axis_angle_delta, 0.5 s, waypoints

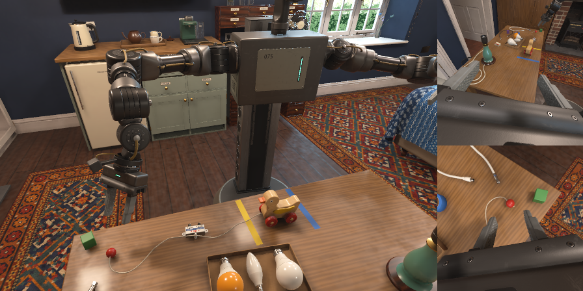R 616 -597 887, 41 -29 -86, -58 -82 0, 50. L 517 395 1079, 41 -86 -31, -91 -37 -19, 110. Camera 1089 -405 1378, -83 13 -54, 15 99 -1

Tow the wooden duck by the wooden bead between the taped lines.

right position: -0.3 0.2 0.7; rotation: 0.29 0.95 -0.13 0.3
left position: 0.0 0.0 0.0
